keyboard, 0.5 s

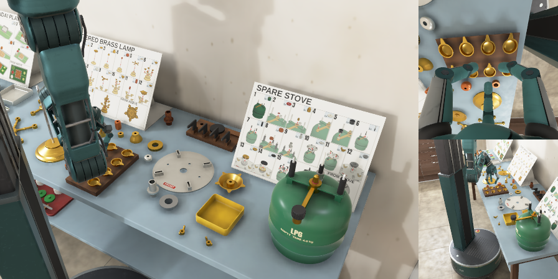R -370 820 1018, 1 100 0, -90 1 -44, 44, tips 0 -30 153, 26 15 152, -26 15 153. Base. Camera 928, 0 61 80, 100 0 0

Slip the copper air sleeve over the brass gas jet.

> a87 f42 w28 q8
